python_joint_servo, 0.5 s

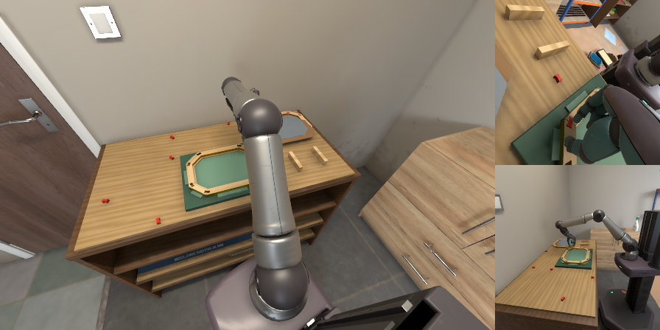R joints 19 49 5 53 -17 109 154, 542 -203 77, 5 3 -100, -99 -16 -6, 11, tips 15 28 124, 16 66 125, 7 43 71, -10 40 61, -22 39 55. Torso joints 537. Base. Camera 12 113 603, 59 -34 -73, -49 -87 0
arm.servo_j([0.336, 0.850, 0.089, 0.932, -0.297, 1.907, 2.695])
arm.gripper.move(0.011)
arm.move_thumb(0.015, 0.028, 0.124)
arm.move_index(0.016, 0.066, 0.125)
arm.move_middle(0.007, 0.043, 0.071)
arm.move_ring(-0.010, 0.040, 0.061)
arm.move_little(-0.022, 0.039, 0.055)
torso.move(0.537)
base.move(0.000, 0.000, 0.000)

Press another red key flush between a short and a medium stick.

arm.servo_j([0.336, 0.864, 0.088, 0.947, -0.289, 1.865, 2.704])
arm.gripper.move(0.012)
arm.move_middle(0.006, 0.044, 0.074)
arm.move_ring(-0.010, 0.040, 0.064)
arm.move_little(-0.021, 0.039, 0.059)
